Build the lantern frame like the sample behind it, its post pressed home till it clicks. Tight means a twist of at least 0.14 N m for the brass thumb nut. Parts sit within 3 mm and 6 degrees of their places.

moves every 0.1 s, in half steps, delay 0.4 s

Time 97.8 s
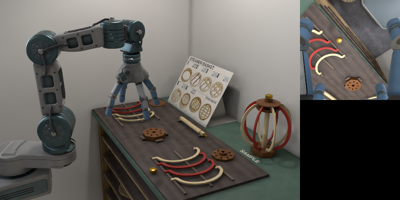C520 R488615543500600500451500587160t500407658i593500658m500593658r407500658e422558527

hold
B501500505
B504500517
B509500534
R501500504 B512501550
B515501561
B516501566
B517501566
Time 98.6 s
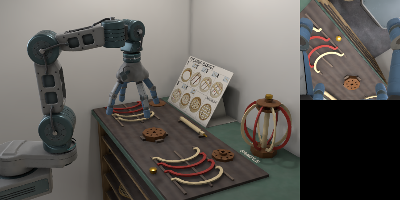C520 R488615547500600500449500586160t500407658i593500658m500593658r407500658e422558528

B516501563
B514501556
B511501544
B507500528
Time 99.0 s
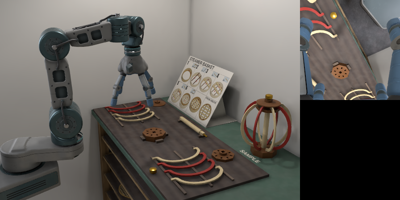C520 R487615577500600500432500573160t500407658i593500658m500593658r407500658e426558545

B503500511
R501500496 B501500502
B501500501
B501500503
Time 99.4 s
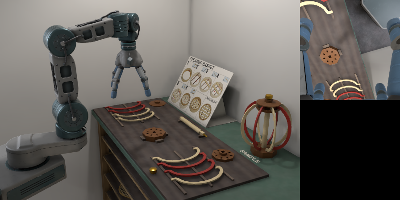C520 R482615595500600500422500563160t500407658i593500658m500593658r407500658e427558554

B501500506
B502500508
B502500510
B502500511
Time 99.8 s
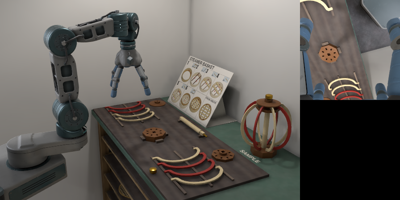C520 R482615596500600500422500562160t500407658i593500658m500593658r407500658e427558556

B503500512
B503500513
B504500514
B504500515
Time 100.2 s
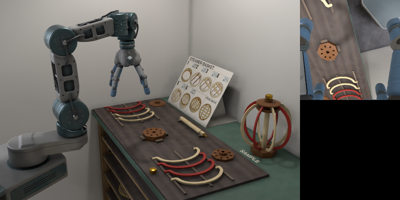C520 R481615599500600500420500560160t500407658i593500658m500593658r407500658e427558557

B504500515
B504500516
B504500517
B504500517
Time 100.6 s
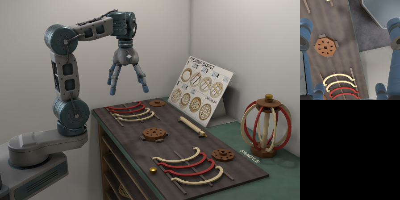C520 R479615605500600500418500557160t500407658i593500658m500593658r407500658e427558561

B504500517
B504500517
B505500518
B505500517
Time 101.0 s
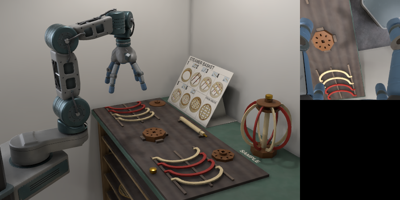C520 R476615611500600500415500552160t500407658i593500658m500593658r407500658e426558565

B504500516
B503500516
B504500515
B504500514
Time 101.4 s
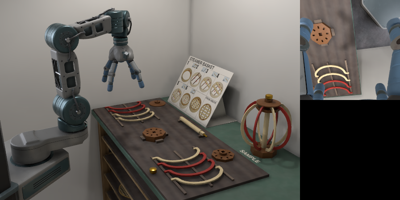C520 R473615617500600500412500548160t500407658i593500658m500593658r407500658e426558568

B503500513
B503500512
B503500510
B502500509
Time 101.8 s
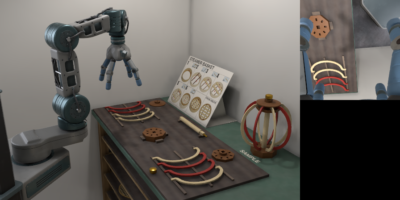C520 R470615624500600500410500544160t500407658i593500658m500593658r407500658e425558572

B502500507
B501500506
B501500504
B501500503
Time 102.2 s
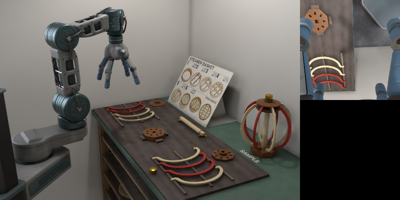C520 R468615627500600500409500541160t500407658i593500658m500593658r407500658e424558574

hold
hold
hold
B500500501
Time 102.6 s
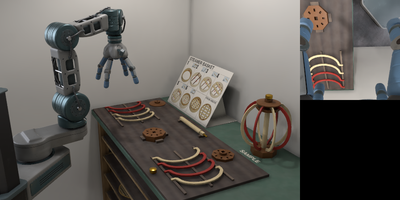C520 R467615629500600500408500539160t500407658i593500658m500593658r407500658e424558576

B500500502
B501500503
B501500504
B501500504
B501500505
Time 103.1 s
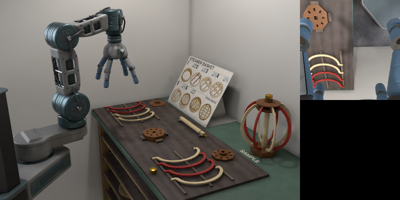C520 R466615629500600500408500539160t500407658i593500658m500593658r407500658e424558576

B501500505
B501500506
B502500506
B502500506
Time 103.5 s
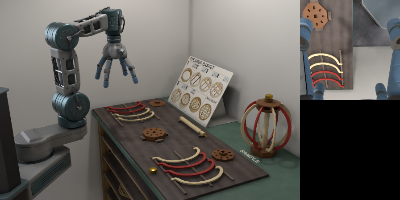C520 R466615630500600500408500538160t500407658i593500658m500593658r407500658e424558577

B502500506
B502500507
B502500508
B501500508
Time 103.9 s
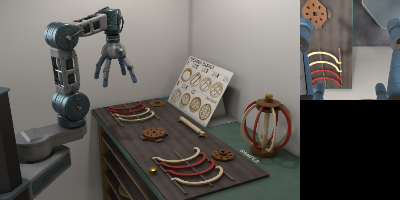C520 R464615632500600500407500536160t500407658i593500658m500593658r407500658e423558578

B502500508
B502500508
B502500509
B502500509
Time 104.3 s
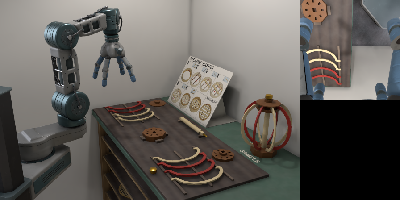C520 R462615635500600500406500534160t500407658i593500658m500593658r407500658e423558579

B500500498
hold
hold
hold
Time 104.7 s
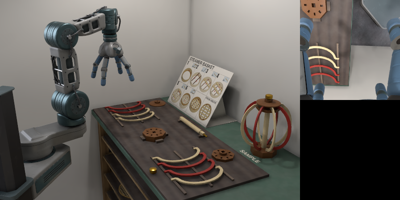C520 R460615638500600500405500532160t500407658i593500658m500593658r407500658e422558581

hold
hold
hold
hold
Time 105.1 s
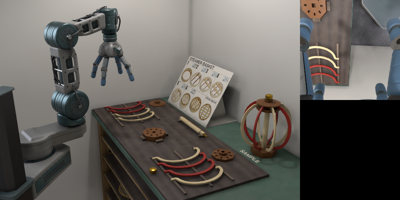C520 R461615637500600500405500533160t500407658i593500658m500593658r407500658e422558581

hold
hold
hold
hold
hold
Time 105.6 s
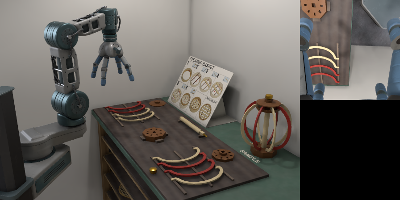C520 R461615637500600500405500533160t500407658i593500658m500593658r407500658e422558581

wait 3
B499500497
B498500493
B498500490
B498500492
B502500501
B509500494
B521500476
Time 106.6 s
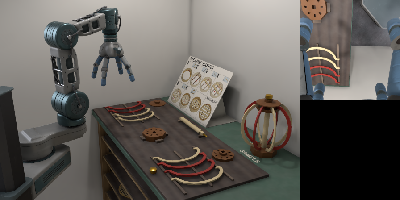C520 R462615636500600500406500534160t500407658i593500658m500593658r407500658e422558580

B533499454
R506502501 B541498442
B544497438
B543498441
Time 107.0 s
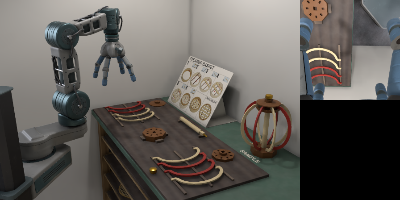C520 R466614636500600500407500537160t500407658i593500658m500593658r407500658e425558582

B538498451
B528499464
B514499481
R497498497 B504500491
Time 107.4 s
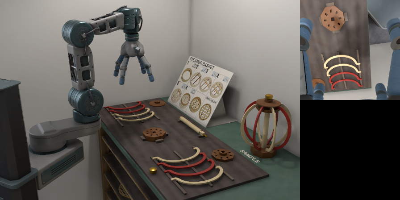C520 R488614637500600500414500552160t500407658i593500658m500593658r407500658e436558589

R494496499 B501500485
B503500468
B506499452
R503502497 B507499441
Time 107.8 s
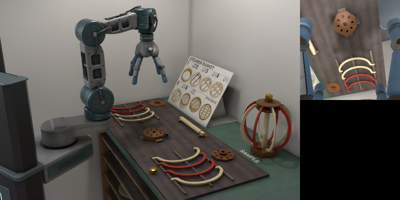C520 R500615637500600500420500559160t500407658i593500658m500593658r407500658e446558595

B508499434
B508499431
B508499432
B508499437
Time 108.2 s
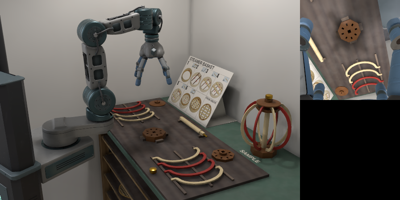C520 R509614625500600500428500569160t500407658i593500658m500593658r407500658e450558590

B507499446
B505499458
B503499472
R500498502 B502500487
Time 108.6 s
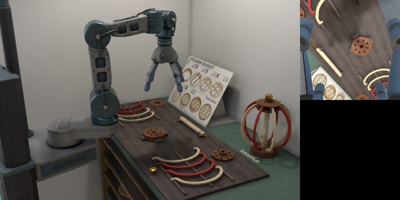C520 R520615606500600500442500582160t500407658i593500658m500593658r407500658e455558584

R499498504
hold
hold
hold
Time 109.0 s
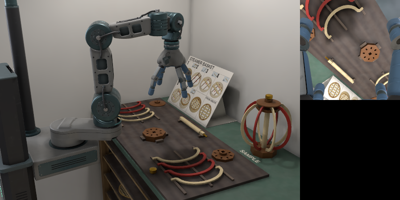C520 R524615593500600500452500588160t500407658i593500658m500593658r407500658e458558578

hold
Ri501500499r499500499
Ri508500496r492500496
Ri518500491r482500491
